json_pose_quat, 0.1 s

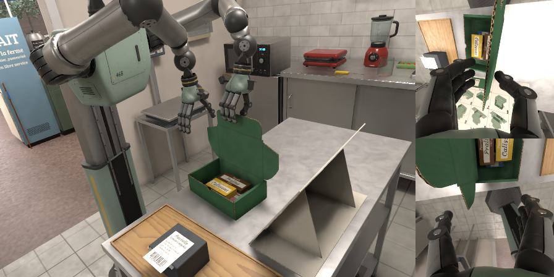R 362 67 1108, 9 3 -100, -39 -92 -6, 126, tips 0 -72 146, 23 72 147, 0 71 147, -23 72 147. L 527 39 1148, -11 -23 -97, 40 88 -26, 36, tips 0 28 145, 23 -25 146, 0 -26 146, -23 -26 146. Base. Camera 854 -799 1516, -42 79 -44, 90 42 -11
{"right": {"position": [0.362, 0.067, 1.108], "rotation": [0.024, -0.978, 0.203, -0.039], "gripper": 0.126, "thumb": [0.000, -0.072, 0.146], "index": [0.023, 0.072, 0.147], "middle": [0.000, 0.071, 0.147], "ring": [-0.023, 0.072, 0.147]}, "left": {"position": [0.527, 0.039, 1.148], "rotation": [0.030, -0.208, -0.969, 0.126], "gripper": 0.036, "thumb": [0.000, 0.028, 0.145], "index": [0.023, -0.025, 0.146], "middle": [0.000, -0.026, 0.146], "ring": [-0.023, -0.026, 0.146]}, "base": [0.000, 0.000, 0.000]}

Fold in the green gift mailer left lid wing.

{"right": {"thumb": [0.000, -0.076, 0.145], "index": [0.023, 0.074, 0.146], "middle": [0.000, 0.074, 0.146], "ring": [-0.023, 0.074, 0.146]}, "left": {"position": [0.528, 0.040, 1.146], "gripper": 0.033, "thumb": [0.000, 0.025, 0.145], "index": [0.023, -0.022, 0.146], "middle": [0.000, -0.023, 0.146], "ring": [-0.023, -0.023, 0.146]}}
